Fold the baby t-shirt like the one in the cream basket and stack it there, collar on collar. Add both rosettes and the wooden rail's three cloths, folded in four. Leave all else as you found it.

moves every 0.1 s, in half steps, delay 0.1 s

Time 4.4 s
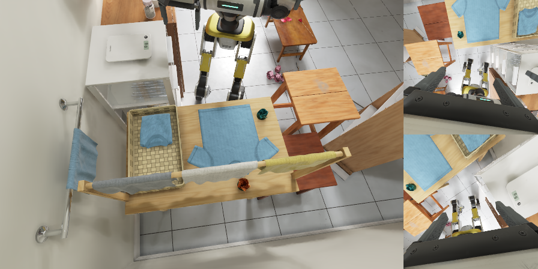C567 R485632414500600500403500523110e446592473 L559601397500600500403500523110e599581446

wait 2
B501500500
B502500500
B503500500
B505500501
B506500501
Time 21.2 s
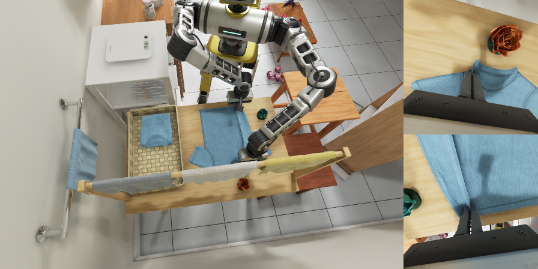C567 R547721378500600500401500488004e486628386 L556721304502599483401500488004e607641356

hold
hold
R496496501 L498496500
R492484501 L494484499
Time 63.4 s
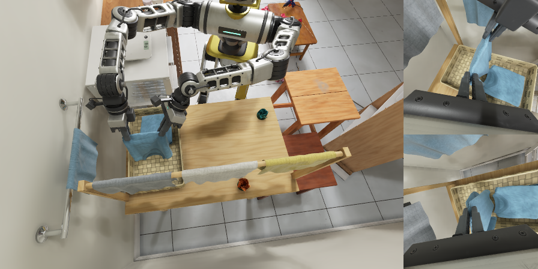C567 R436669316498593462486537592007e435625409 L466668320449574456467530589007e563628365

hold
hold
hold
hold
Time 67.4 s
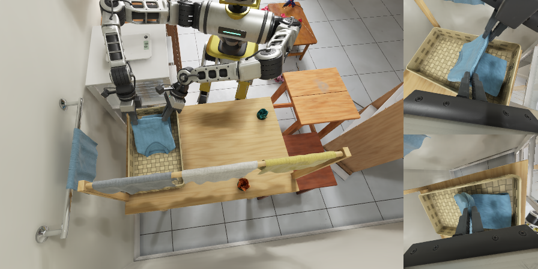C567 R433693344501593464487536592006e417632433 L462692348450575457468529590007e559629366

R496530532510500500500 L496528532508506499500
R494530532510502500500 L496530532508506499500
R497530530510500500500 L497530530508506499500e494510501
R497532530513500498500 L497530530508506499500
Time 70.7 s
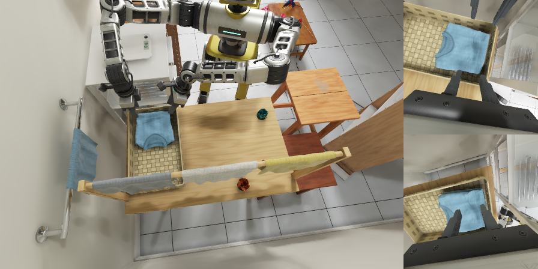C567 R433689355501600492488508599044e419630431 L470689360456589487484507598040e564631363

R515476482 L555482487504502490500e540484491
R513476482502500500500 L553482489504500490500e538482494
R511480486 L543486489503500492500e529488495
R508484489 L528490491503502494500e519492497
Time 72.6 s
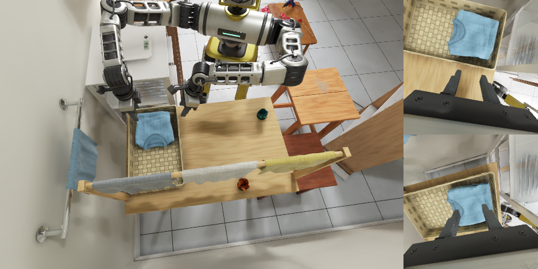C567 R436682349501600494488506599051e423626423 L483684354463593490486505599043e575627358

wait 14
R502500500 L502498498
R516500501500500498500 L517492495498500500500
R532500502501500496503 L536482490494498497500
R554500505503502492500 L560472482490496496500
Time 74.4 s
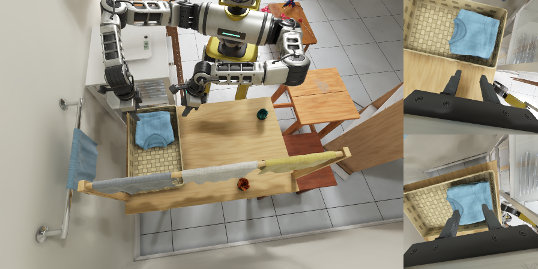C567 R438682349502600495488506599051e423626423 L486683354464593489486506599043e576626358

R568500506504502490506 L577464479487496494500
R572500505504502490500 L585460476487494494500e572464508
R572500505502502488503 L586460474487494494500e573464513
R574500507502502488500 L586460474487496492500e573472515
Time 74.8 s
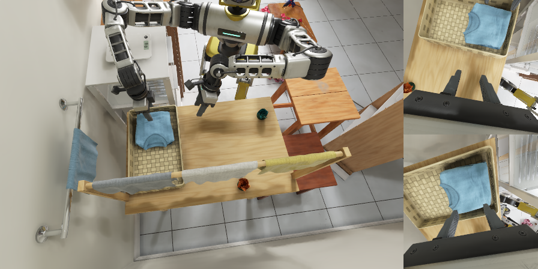C567 R452682350508600497490504599060e424625420 L502675349468592479483516597043e590620358

R574500505504502489503 L585460476487496492500e572478517
R574500505504502489500 L585460476487494494500e572482521
R574500505502502488503 L584460474487494494497e569486522
R572500506502504490500 L581460476487496492500e565488524
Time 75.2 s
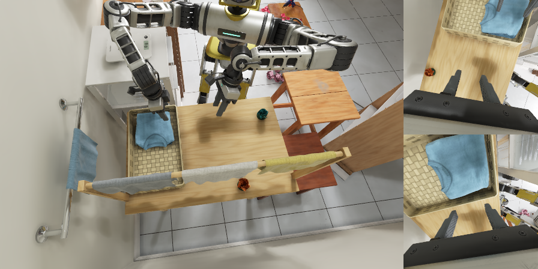C567 R468682351516599499492503600066e427625416 L521667344473591469480526594043e605615362

R574498507504502490503 L579462475487496494500e563492525
R576498507504502489500 L577464475487494494500e558494526
R580500508502502488500 L573464476487494494500e552498527
R580500508502502488500 L569462476487496492500e548500527
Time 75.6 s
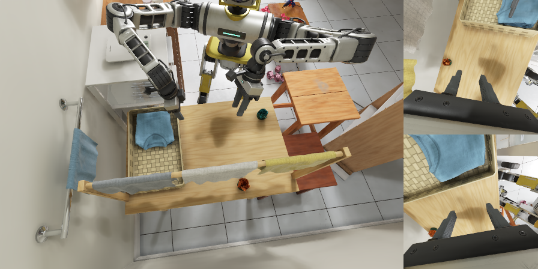C567 R485682353524597501494501600069e430624412 L538658338479589459478536591040e619613368

R579500510502502488503 L565464475485498491500e544500526
R581504510500504488500 L561464474485498493500
R583510513500504488500 L559466476483500493497
R585514513500504488500e526496476 L557466475483500493497
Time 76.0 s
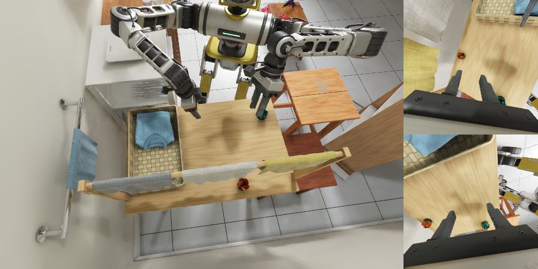C567 R502683355532595501496500600072e435623407 L552650333484585450479547586040e630614373

R587518515500504488500 L555466475483500493500
R586522517500504488500 L553466475483500493500
R588524517500502486503 L551468476483502493500
R588526517498502486500 L549468476483502493500
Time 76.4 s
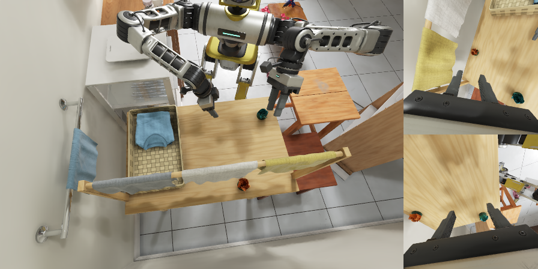C567 R521687358540592500499500600072e441623401 L564643328488579439483558579037e637616378

R590530520498504487500 L549468476483500493500
R590530520500504488500e548504468 L549468476483500493500e524508523
R590532520500504488500e552504469 L549468474483500493500
R590532520500504488500e554508469 L549466476483500493500
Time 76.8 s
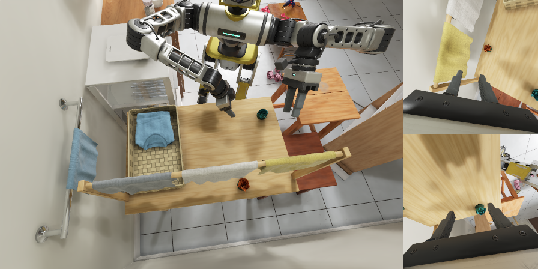C567 R541693362549587499501500600075e450625394 L574636323491571430487569571037e644619383

R590530520500504486503e558510470 L549468476483500493500
R588528517500502486500 L551468476483500493500
R584528517500502488500 L549468478483500493500
R571522514500502490500 L540474483485500493500
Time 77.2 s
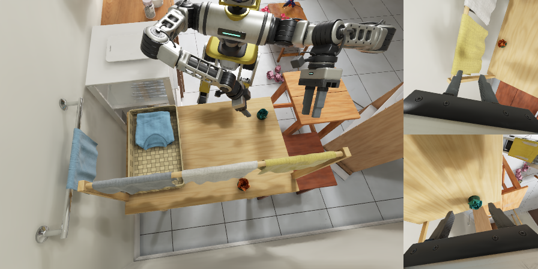C567 R560700367557582498504500600078e463627388 L585629318495562422491578562037e649622387

R551514511499502494500 L529480487490500496500
R525506506499502496500 L514490492494500497500
hold
L498500500500500500500
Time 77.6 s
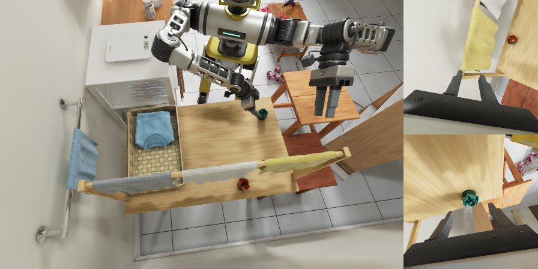C567 R569703369560580497505500600078e472628385 L590626315496557418493582557037e651625389

R498500498
R500502498
R504508499
R510514500500500500497
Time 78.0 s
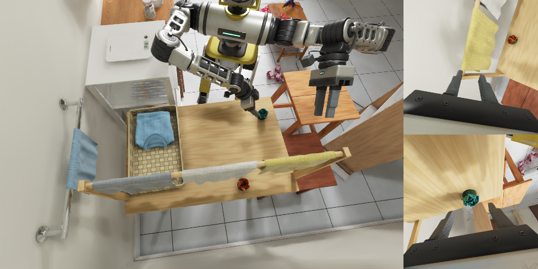C567 R569703368560580497505500600078e472629385 L590626315496557418493582557037e651625389

R518524499
R525532498
R527534499
R527532499
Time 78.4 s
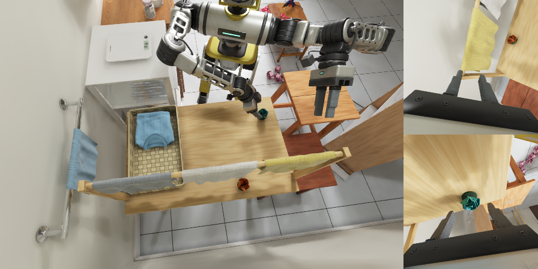C567 R574708368560580497505500600075e477631384 L590626315496557418493582557037e651625389

R524534500
R524532500500500500497
R520526500
R514520498
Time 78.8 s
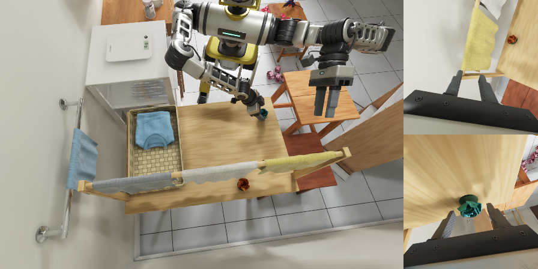C567 R579715368560580497505500600072e484636382 L590626315496557418493582557037e651625389

hold
R502502498
hold
R500500500
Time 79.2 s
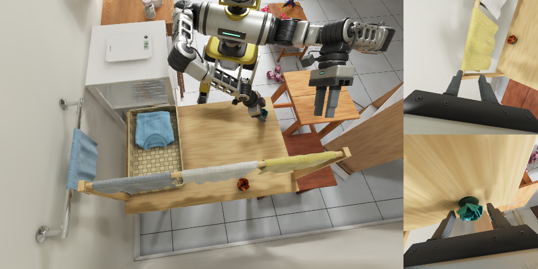C567 R580717368560580497505500600072e486637382 L590626315496557418493582557037e651625389

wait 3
R500500500500500500497
R500500500500500500496
hold
R500500500500500500497
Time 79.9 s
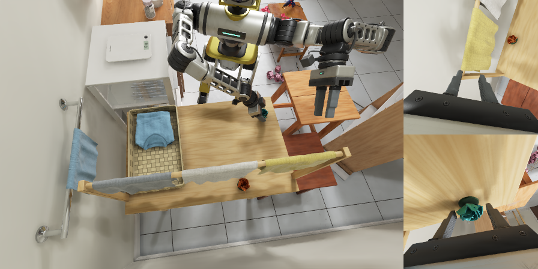C567 R580717368560580497505500600068e486637382 L590626315496557418493582557037e651625389

hold
R500500500500500500497
hold
R500500500500500500497
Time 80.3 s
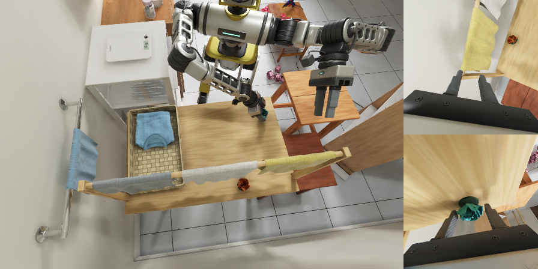C567 R580717368560580497505500600062e486637382 L590626315496557418493582557037e651625389

hold
R500500500500500500497
hold
R500500500500500500497
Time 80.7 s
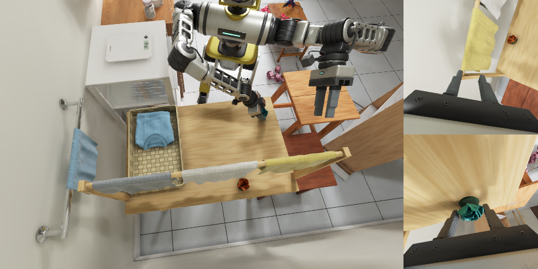C567 R580717368560580497505500600056e486637382 L590626315496557418493582557037e651625389

hold
hold
hold
R500500500500500500497
R500500500500500500496
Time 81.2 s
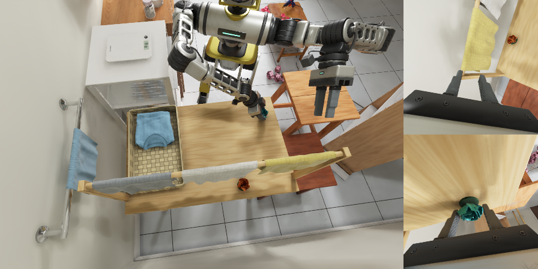C567 R580717368560580497505500600053e486637382 L590626315496557418493582557037e651625389

hold
hold
R498482498
R496460497
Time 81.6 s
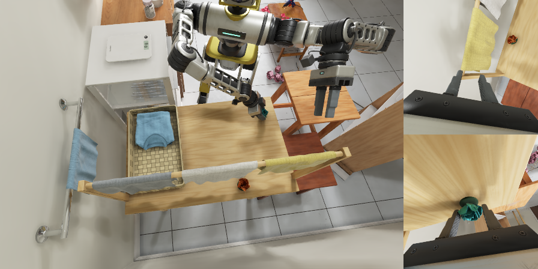C567 R580717368560580497505500600050e486637382 L590626315496557418493582557037e651625389

R491442494500502500497
R487436494500504500496
R474446483500512500509
R464458475500522500497
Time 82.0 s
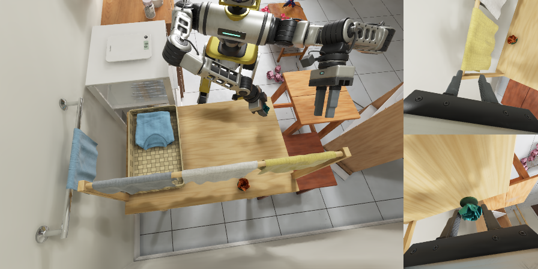C567 R578705366560580495508500600047e482631383 L590626315496557418493582557037e651625389

R447466464500526500500
R437470456500526500500e461456524
R425474450502526500500
R420478445500526500500
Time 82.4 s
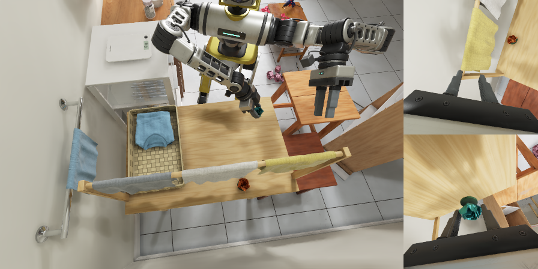C567 R566697358558580484526500596046e475621387 L590626315496557418493582557037e651625389

R420484445500526500500 L500500500
R422488448500526500500
R425492450500526500500
R427496453500528502500
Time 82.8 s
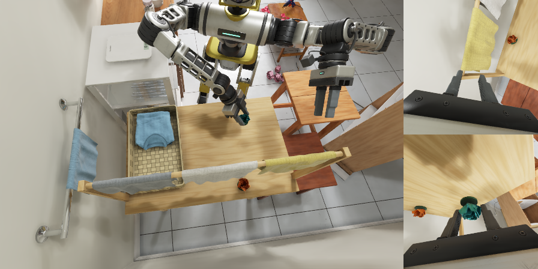C567 R549694347554580473545500589045e464618392 L590626315496557418493582557037e651625389

R429498453500528502500
R429496453500526500500
R429498453500526500500
R429498453500526500500
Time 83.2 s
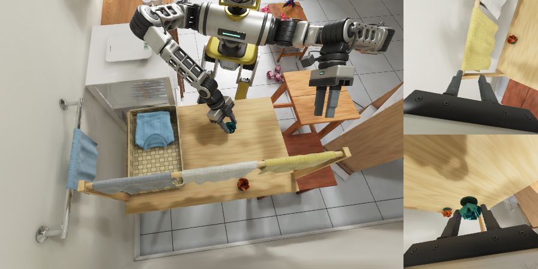C567 R533693337548580463562500579045e458615396 L590626315496557418493582557037e651625389

R429498455500526500500
R427498455500526500500
R427498455500526502500
R427498453500526502500
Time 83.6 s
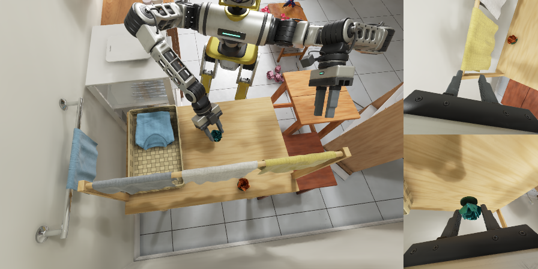C567 R518693327540580454576500565045e453615398 L590626315496557418493582557037e651625389

R429498453500526500500e479514502
R429500455500528500500e469528501
R429500455500528500500e469534501
R429500455500526500500e478530498
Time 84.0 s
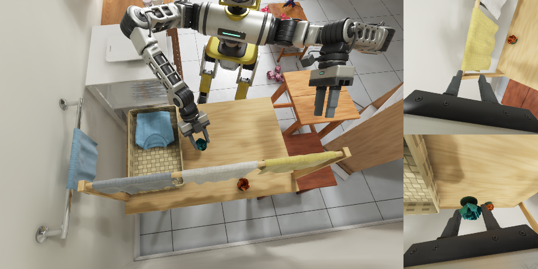C567 R502693317529580447587500549045e448618399 L590626315496557418493582557037e651625389

R431502453500524500500e486526498
R431504455500524500500e487530496
R433510456498522502500e489534492
R431516455498522502500e498528489
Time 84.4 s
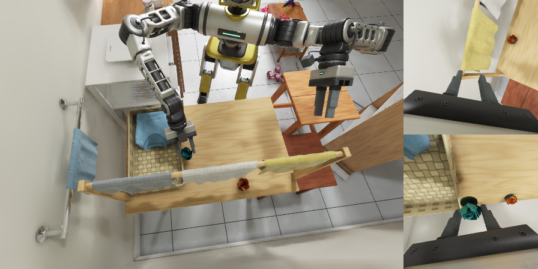C567 R487693307519580443595500532045e444625398 L590626315496557418493582557037e651625389

R433522456500520500500e504526487
R433526456500520500500
R433528456498522500500
R437528456498520500500
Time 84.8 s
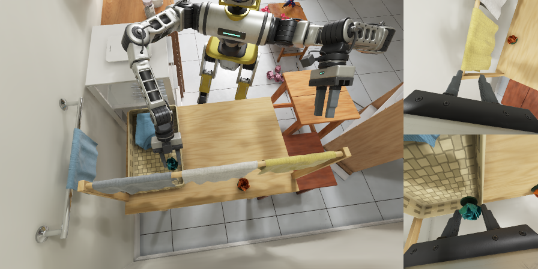C567 R472698297510580441599500517045e444632395 L590626315496557418493582557037e651625389

R449520465498516500500
R462514475500512502500
R480506486500508502500
hold
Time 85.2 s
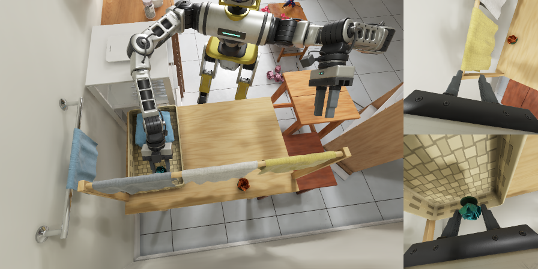C567 R462703290503580440600500506045e447638392 L590626315496557418493582557037e651625389

hold
hold
R499506496
R498514489
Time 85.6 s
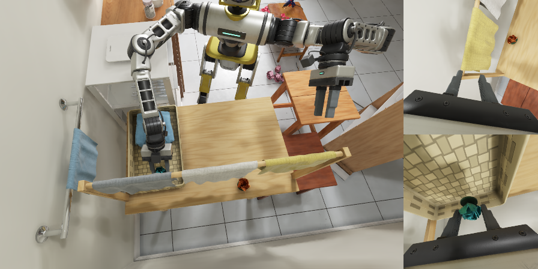C567 R462703290503579439600500505045e448639392 L590626315496557418493582557037e651625389

R499522484
R500528480
R498530479
R499530482
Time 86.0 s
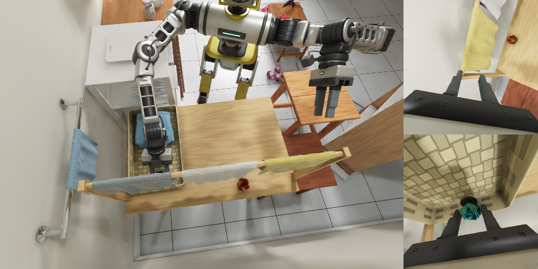C567 R462708286503580439600500505045e451644389 L590626315496557418493582557037e651625389

R500532486
R501532492
R499528496
R500520498
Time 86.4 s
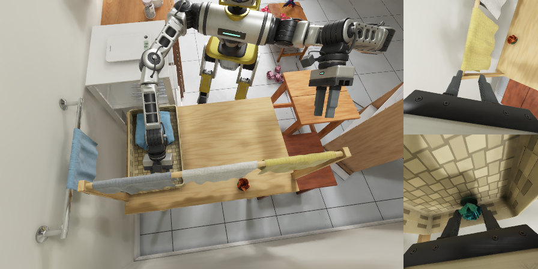C567 R462715284503579439600500505045e455651387 L590626315496557418493582557037e651625389

R500510498
hold
hold
R500504500500500500520
